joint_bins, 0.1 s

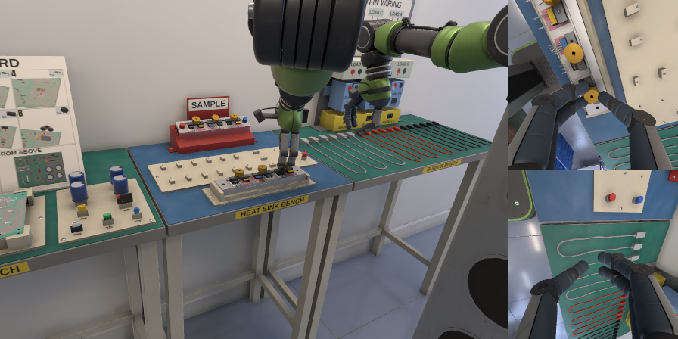R joints 4 -6 96 -7 -110 -9, 432 -263 119, 34 -4 -94, 94 10 33, 13, tips 0 -16 146, 12 15 147, -12 14 146. L joints -38 -2 80 -13 -39 -160, 421 -24 58, 0 0 -100, 91 -42 0, 12, tips 0 15 145, 12 -14 146, -12 -14 146. Torso joints 829. Base. Camera -191 427 392, 77 -46 -43, -48 -87 7

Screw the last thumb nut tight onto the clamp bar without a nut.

128 128 128 128 128 128 28 128 128 128 128 128 128 128 128 128 128 128 128 127 128 129 0 128 128 128 128 128 128 128 128 128 128 128 128 128
